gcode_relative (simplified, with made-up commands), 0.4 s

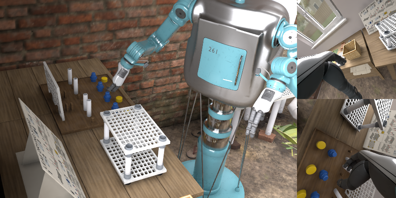R 293 -456 150, -22 -68 -70, 85 21 -48, 40, tips 15 19 124, 21 74 125, 4 74 126. L 387 272 310, 0 0 -100, -100 0 0, 96, tips 15 12 123, 21 -106 124, 4 -106 125. Base. Camera 1481 523 1037, -71 -46 -53, -58 81 7

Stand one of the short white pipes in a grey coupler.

T1 G91 G1 X-5.2 Y-93.4 Z11.0 A11.0 B-10.7 C-31.2 S40.2
